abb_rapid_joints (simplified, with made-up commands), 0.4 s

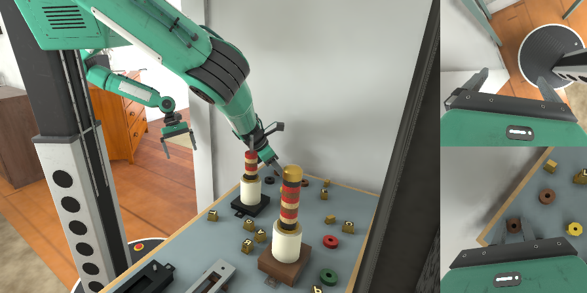R joints 54 1 -115 67 17 -52 -84, 560 87 796, 57 14 -81, 24 -97 1, 32. L joints -49 4 8 113 34 -51 97, 165 265 777, 29 -28 -91, -88 -46 -14, 110. Torso joints 861. Base. Camera 451 -747 1254, -11 91 -40, 99 10 -3
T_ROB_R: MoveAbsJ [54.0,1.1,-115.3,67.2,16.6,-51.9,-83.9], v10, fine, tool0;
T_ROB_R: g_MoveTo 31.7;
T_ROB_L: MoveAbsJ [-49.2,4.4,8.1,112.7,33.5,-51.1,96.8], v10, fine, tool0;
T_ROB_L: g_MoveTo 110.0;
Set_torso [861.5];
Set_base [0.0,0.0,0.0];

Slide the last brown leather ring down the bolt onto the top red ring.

T_ROB_R: MoveAbsJ [54.8,1.5,-115.1,68.6,17.7,-52.7,-84.5], v20, fine, tool0;
T_ROB_R: g_MoveTo 0.4;
